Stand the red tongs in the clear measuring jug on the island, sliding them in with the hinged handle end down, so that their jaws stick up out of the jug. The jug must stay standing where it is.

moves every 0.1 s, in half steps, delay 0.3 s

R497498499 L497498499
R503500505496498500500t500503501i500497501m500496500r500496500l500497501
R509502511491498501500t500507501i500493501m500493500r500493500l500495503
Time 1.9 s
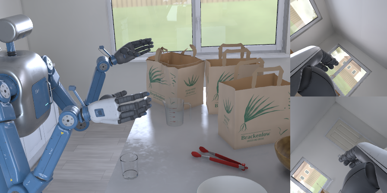C519 R481616593578491562560487421136t521485675i530648677m506649678r482650673l460647646e352718580 L491600774585486449455531416136t521515675i530352677m506351678r482350673l460353646e376719790

R516504519484496500500t500510501i500490501m500490500r500490500l500493504
R522508526478494502500t500510500i500490500m500490500r500490500
R531510533472492503500t500510500i500491500m500489500r500490500l501494503
R537514539467490503500t500510500i500490500m500489500r500490500l501494503 L497498502
R540518541464490502500t500506500i500490500m500489500r500489500l500492503
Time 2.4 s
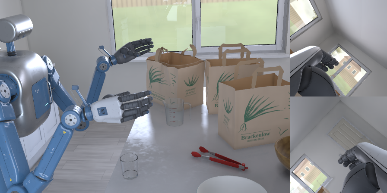C519 R484617596577497564562480424125t521494677i530639678m506640678r482641673l460641649e353717577 L491600773585486449455531416136t521515675i530352677m506351678r482350673l460353646e376719789

R540520541464490502500t500506500i500496500m500495500r500495500l500491503
R542520543464488502500t500505500i500497500m500496500r500496500l500494502
R543522542463488503500t500506500m500499500
R542524540463490503500t500516500i500492500m500496500
R542524540464490502500t500501500i500499500m500499500 L497498499
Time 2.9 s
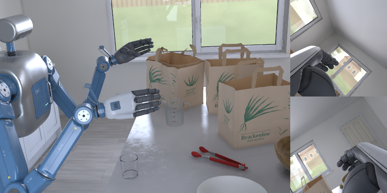C519 R495623607570519568570461440099t521506677i530626678m506626678r482627673l461629654e357707562 L491600774585486449455531416136t521515675i530352677m506351678r482350673l460353646e376719790

R542526540464490502500
R543528537463490501500
R543530537463490501500t500497500
R544532535463490503500
R541532534463490503500
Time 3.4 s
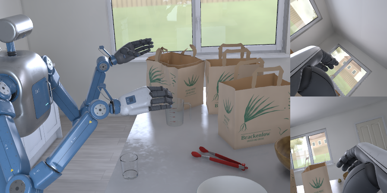C519 R507632618562544565576447463091t521511677i530623678m506623678r482625673l461627655e366693550 L491600773585486449455531416136t521515675i530352677m506351678r482350673l460353646e376719789

R542532531464490502500
R542534531464488502500
R541534529464488502500
R540536528463490501500
R540536528463490501500
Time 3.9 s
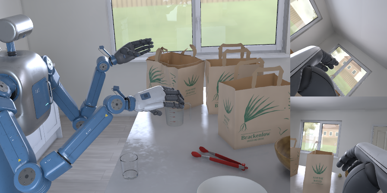C519 R518643626555565552580441490093t521509677i530624678m506624678r482625673l461627655e378679546 L491600774585486449455531416136t521515675i530352677m506351678r482350673l460353646e376719789

R539536526462490502500
R537538523463490503500
R536540521464490502500
R534538519463490501500
R533538517463490501500
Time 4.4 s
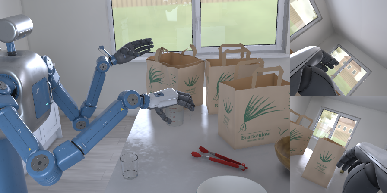C519 R529655632548582532581445519093t521509677i530624678m506624678r482625673l461627655e391668548 L491600774585486449455531416136t521515675i530352677m506351678r482350673l460353646e376719789

R532538516463490501500
R530542512464490502500
R529542511464488502500
R527540507463488501500e538468529
R525538506463490501500
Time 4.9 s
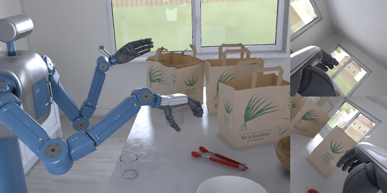C519 R539667635544590508579457543093t521509677i530624678m506624678r482625673l461627655e402660554 L491600774585486449455531416136t521515675i530352677m506351678r482350673l460353646e376719789

R523540503463490501500
R522542501464490502500
R520540498464490502500
R517538497466490501500
R514538496470490501500
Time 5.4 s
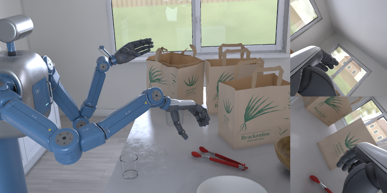C519 R546679635542589482575478563093t521509677i530624678m506624678r482625673l461627655e411653561 L491600774585486449455531416136t521515675i530352677m506351678r482350673l460353646e376719790

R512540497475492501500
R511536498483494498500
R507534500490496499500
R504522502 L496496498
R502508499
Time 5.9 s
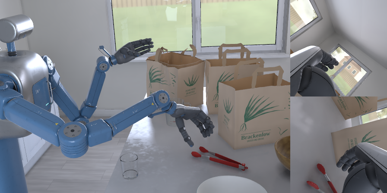C519 R551690633542582461569498572093t521509677i530624678m506624678r482625673l461627655e417650569 L491600774585486449455531416136t521515675i530352677m506351678r482350673l460353646e376719790

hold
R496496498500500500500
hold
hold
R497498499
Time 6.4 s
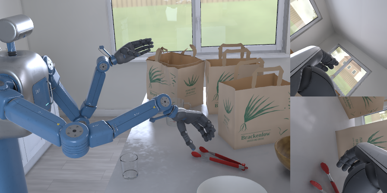C519 R552694633543581460568500573093t521509677i530624678m506624678r482625673l461627655e418651571 L491600774585486449455531416136t521515675i530352677m506351678r482350673l460353646e376719790

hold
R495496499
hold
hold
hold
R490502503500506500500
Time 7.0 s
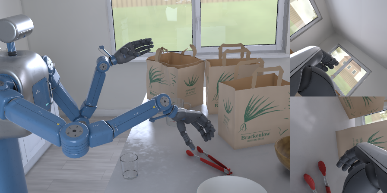C519 R552693633543581460568500573093t521509677i530624678m506624678r482625673l461627655e418651571 L491600774585486449455531416136t521515675i530352677m506351678r482350673l460353646e376719790

R484506509500510500500
R485506514500516500500
R488506512500524500500
R491506512500526500500
R492508510500524500500
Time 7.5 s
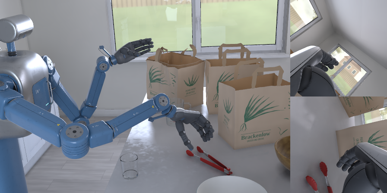C519 R550694634541581458572500569093t521509677i530624678m506624678r482625673l461627655e417652571 L491600774585486449455531416136t521515675i530352677m506351678r482350673l460353646e376719790

R491508508500518500500
R490508506499512498500
R492502502499506498500
hold
hold
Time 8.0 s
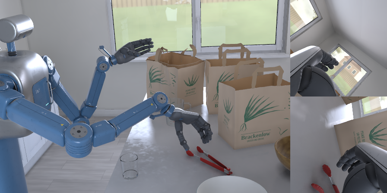C519 R548697637531581451584500554093t521509677i530624678m506624678r482625673l461627655e420655578 L491600774585486449455531416136t521515675i530352677m506351678r482350673l460353646e376719790

hold
R499498498
R501502497500498500500
R501506497e505494504
R500508496498498501500e503496505
R500506496
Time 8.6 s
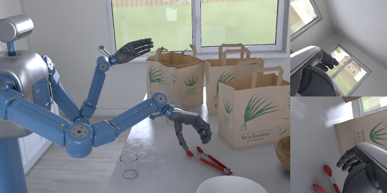C519 R548697637531581450585500552093t521509677i530624678m506624678r482625673l461627655e420655579 L491600774585486449455531416136t521515675i530352677m506351678r482350673l460353646e376719790

R496510498500498500500
R497510499
R496510498
R499508498
R498510497
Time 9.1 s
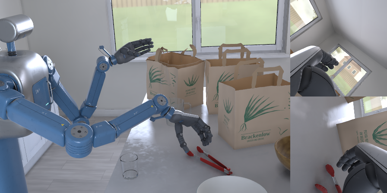C519 R548700637531581450584501554093t521509677i530624678m506624678r482625673l461627655e420655579 L491600774585486449455531416136t521515675i530352677m506351678r482350673l460353646e375719790

R497508499
R496510498
R497508499t500502500i500499500m500498500r500498500l500496501
R497510499t500505500i500496500m500495500r500495500l500494501
R497508499r500495500
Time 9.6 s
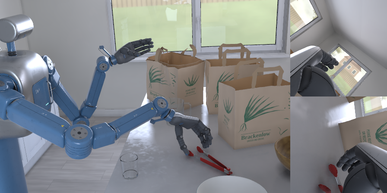C519 R548703636531581450584500554093t521509677i530624678m506624678r482625673l461627655e419657579 L491600774585486449455531416136t521515675i530352677m506351678r482350673l460353646e375719790

R497508499i500496500r500496500
R497506499t500503500i500499500
R497506499t500511500i500495500m500497500
R496498498t500501500i501500500m500499500
Rt500498500i501499500
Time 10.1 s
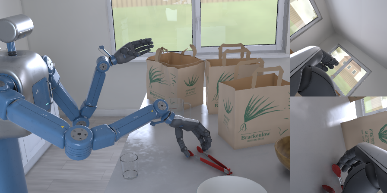C519 R548706636531581450584500554084t521514677i530619678m506619678r482619673l461621656e419658579 L491600774585486449455531416136t521515675i530352677m506351678r482350673l460353646e375719790

Rm500501500
hold
Rt500499500
hold
Rt500501500i500499500m500499500r500499500l500501499
Rt500505500i500496500m500495500r500495500l500497499
Ri500495500l500496500
Rt500504500m500495500r500495500l500494500
Rt500504500i500495500m500495500r500495500l500494500
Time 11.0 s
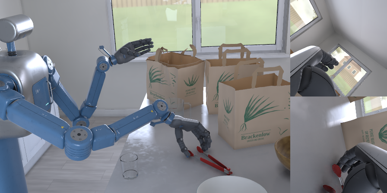C519 R548706637532581450584500554081t521515677i530619678m506618678r482619673l461621655e419659579 L491600774585486449455531416136t521515675i530352677m506351678r482350673l460353646e375719790

Rt500504500i500495500m500495500r500495500l500495500
Ri500495500m500495500r500495500l500495500
Rt500498500i500495500m500495500r500495500l500495500
Ri500495500m500495500r500495500l500495500
Ri500494500m499500500r500495500l500495500
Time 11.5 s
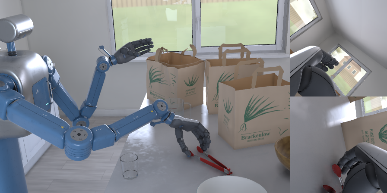C519 R548706637532581450584500554068t521522677i530613678m506609678r482611673l461613655e419659579 L491600774585486449455531416136t521515675i530352677m506351678r482350673l460353646e375719790

Ri500494500m500501500r500495500l500495500
Ri501494500r500495500l500495500
Rt500505500i500498500m500498500r500498500l500498500
Rt501519498i500492499m500494499
Rt502531495i500486497m500491498
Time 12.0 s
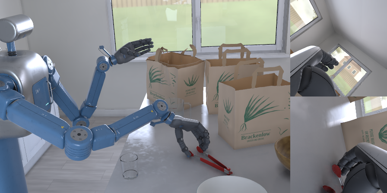C519 R548706637532581450584500554065t521520677i529607678m505606678r483603673l461605655e419659579 L491600774585486449455531416136t521515675i530352677m506351678r482350673l460353646e375719790

Rt502531493i500482496m500492498
Rt501519495i500485496
Rt501515496i499482496m500490498r500496500l500497500
Rt501510498m500490499r500493500l500494500
Rt501509498i500489498m500491499r500490500l500491500
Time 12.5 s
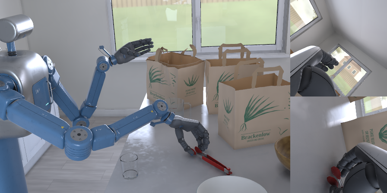C519 R548707636532581450584500554030t522545673i530595676m506598676r483601673l461603655e419659579 L491600774585486449455531416136t521515675i530352677m506351678r482350673l460353646e375719790

Rt501504500i500495500m500494500r500490500l500490500
R499498498t500498502i500498501m500497501r500491500l500491500
Rt500494503i500500501m500499502r500493500l500493500
Rt500497502i500498500m500499501r500495500l500495500
R497498499t500501500m500498500r500496500l500496500
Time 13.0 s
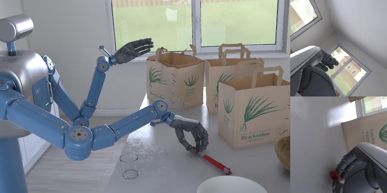C519 R548707636531581450584500554005t522556671i529580674m506585675r483590673l461593655e419659579 L491600774585486449455531416136t521515675i530352677m506351678r482350673l460353646e375719790

Rt500505499i500495499m500497500r500497500
R497500499t500506499l501497500
Ri500495499m500498500r500498500
Rt500505499i500495499
R496500498t500508497i500493498m500498499
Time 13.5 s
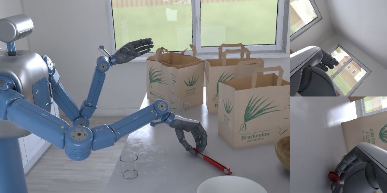C519 R548707636532581450584500554011t522550674i529581676m506583676r483582673l460585655e419659579 L491600774585486449455531416136t521515675i530352677m506351678r482350673l460353646e375719790

Rt500511496i500492497m500497499
Rt501514495i499490496m500496498
R496490498t501516494i499489496m500495498
R496478498t502517493m501494497
R498460501503500501500t501516495i500488496m501492498
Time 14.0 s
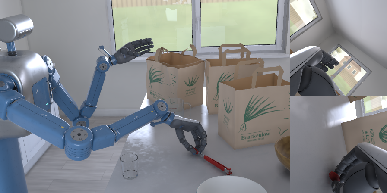C519 R548707637532581450584500554004t522555673i530578676m506581676r483580673l461582655e419659579 L491600774585486449455531416136t521515675i530352677m506351678r482350673l460353646e375719790

R498446504t501511497i500490497m500493498r500497500l500497500
R497430506505502501500t501513496i500489496
R497418511509502504500t501517494i499488496m500492496
R497406518515504505500t502521492i499488495
R495394524519506505500m501492496e520458514
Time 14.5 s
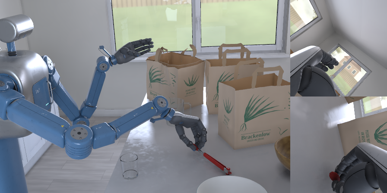C519 R548700637531581451584500554002t522555674i530577676m506579677r483579673l461582655e419656579 L491600774585486449455531416136t521515675i530352677m506351678r482350673l460353646e375719790

R495392531522506506500t502523492i499485495m501490496r500498500l500498500e522454517
R494390534525506506500e523454524
R493394539525506506500t502523491m501489495r500498500l500498500e522460529
R490398543525506506500t502525491i499483494m501488495r500497500l500497500e525458534
R488402551523506507500e522460538
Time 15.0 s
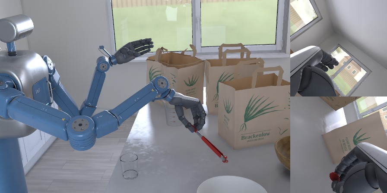C519 R548677643526589463586496550002t522555674i530577676m506579677r483576673l461579655e424646580 L491600774585486449455531416136t521515675i530352677m506351678r482350673l460353646e376719790

R489404553523506507500e521458539
R488408558525508506500
R485410558525508506500
R482414564525506506500t501526490i498484493m500488494
R483416566526506505500
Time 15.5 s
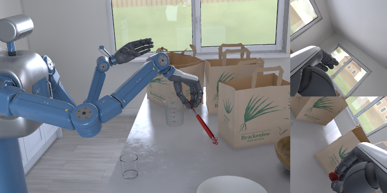C519 R546653655519596481589491545001t522554675i530576678m506578678r483573673l461575655e429636587 L491600774585486449455531416136t521515675i530352677m506351678r482350673l460353646e376719790

R482420568526506505500
R482424571526506505500
R481428574527508507500
R480432577527508507500
R478434578530508508500m501488493
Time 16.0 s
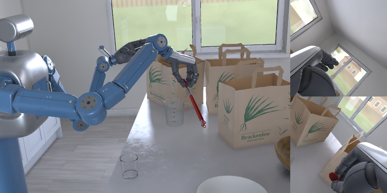C519 R542629676512599506593487535001t522554675i529576678m506577678r483572673l461575655e433627598 L491600774585486449455531416136t521515675i530352677m506351678r482350673l460353646e375719789

R478440580532508507500e507486543
R478446580533508508500e505492544
R478452580533508508500
R476460577536508509500
R477470572536510509500e500512519
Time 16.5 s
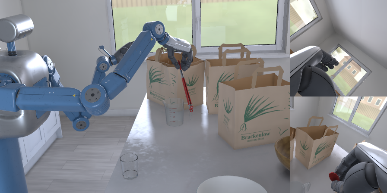C519 R538613696506595529596486526001t522554675i529576678m506577677r483572673l461575655e436622610 L491600774585486449455531416136t521515675i530352677m506351678r482350673l460353646e376719789

R479482563536510509500e499518510
R482488552536510506500e499526503
R485500541535508507500e496534493
R488508530532506507500e496538493
R490514518527506507500
